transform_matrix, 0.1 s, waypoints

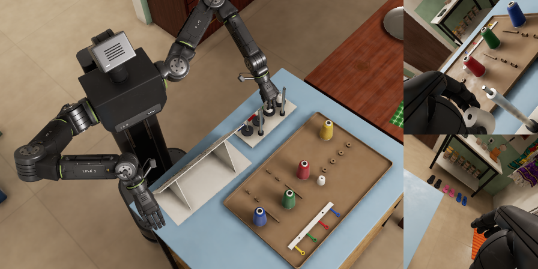R 534 -118 396, 0 0 -100, 100 0 0, 81, tips 13 -10 103, 18 89 104, 3 90 105, -11 90 102, -24 88 86. L 266 502 201, 0 0 -100, -100 -4 0, 22, tips 12 -21 104, 20 -55 105, 5 -56 105, -8 -35 47, -18 -35 43. Base. Camera 1179 -143 1763, -51 18 -84, 49 86 -11
right matrix: 0.002 1.000 -0.002 0.534 1.000 -0.002 -0.001 -0.118 -0.001 -0.002 -1.000 0.396; gripper: 0.081; thumb: 0.013 -0.010 0.103; index: 0.018 0.089 0.104; middle: 0.003 0.090 0.105; ring: -0.011 0.090 0.102; little: -0.024 0.088 0.086
left matrix: 0.041 -0.999 0.000 0.266 -0.999 -0.041 0.005 0.502 -0.005 -0.001 -1.000 0.201; gripper: 0.022; thumb: 0.012 -0.021 0.104; index: 0.020 -0.055 0.105; middle: 0.005 -0.056 0.105; ring: -0.008 -0.035 0.047; little: -0.018 -0.035 0.043
base: 0.000 0.000 0.000

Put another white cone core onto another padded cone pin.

right matrix: 0.002 1.000 0.000 0.534 1.000 -0.002 -0.001 -0.118 -0.001 0.000 -1.000 0.396
left matrix: 0.088 -0.996 -0.006 0.226 -0.996 -0.088 -0.004 0.489 0.004 0.006 -1.000 0.199; gripper: 0.007; thumb: 0.013 -0.032 0.101; index: 0.019 -0.048 0.103; middle: 0.005 -0.052 0.103; ring: -0.009 -0.036 0.047
base: 0.000 0.000 0.001
